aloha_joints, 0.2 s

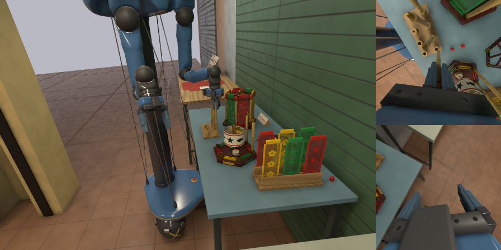R joints 31 -6 129 0 -92 -24, 423 -426 1098, 45 -27 -85, -18 -96 22, 94. L joints -17 -14 120 0 -105 -63, 332 140 975, 1 0 -100, 98 18 1, 13. Torso joints 845. Base. Camera 1017 -905 1447, -60 68 -42, 77 63 -9
[-0.290, -0.250, 2.091, 0.001, -1.835, -1.097, 0.14, 0.549, -0.098, 2.250, -0.001, -1.603, -0.424, 1.00, 0.845, 0.000, 0.000, 0.000]

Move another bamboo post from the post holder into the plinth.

[-0.307, -0.127, 1.999, 0.001, -1.865, -1.150, 0.00, 0.549, -0.096, 2.247, -0.002, -1.603, -0.423, 1.00, 0.845, 0.000, 0.000, 0.000]
